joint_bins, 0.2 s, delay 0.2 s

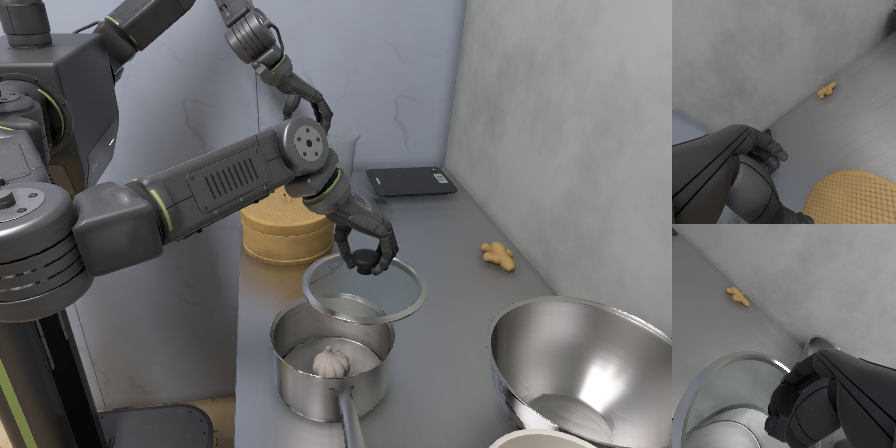R joints 84 71 -81 112 -117 66 -134, 537 -311 182, 1 0 -100, 100 0 1, 22, tips 12 23 104, 17 58 105, 3 57 105, -11 52 102, -23 54 92. L joints 131 24 -120 116 81 -69 101, 493 54 250, 0 0 -100, -98 -17 0, 60, tips 12 -3 104, 18 -75 105, 3 -75 106, -10 -76 102, -23 -75 91. Torso joints 789. Camera 405 -885 570, 14 86 -49, 99 -15 2

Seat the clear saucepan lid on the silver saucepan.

125 133 127 131 126 124 128 21 128 128 128 128 128 128 128 128 128 128 128 128 128 128 128 128 128 128 128 128 128 128 190 128 128 128 128 128 128 128 128 128 128 128 128 128 128 128 128
